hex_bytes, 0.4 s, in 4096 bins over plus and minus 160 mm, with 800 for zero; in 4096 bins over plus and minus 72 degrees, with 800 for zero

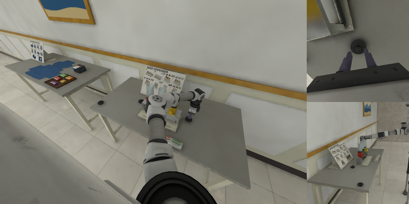R 302 658 532, 0 100 0, 46 1 89, 36. Base. Head 27 44. Camera 722, 0 69 72, 100 0 0

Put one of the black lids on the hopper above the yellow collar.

7FB80E967800800800ABC800800800800800
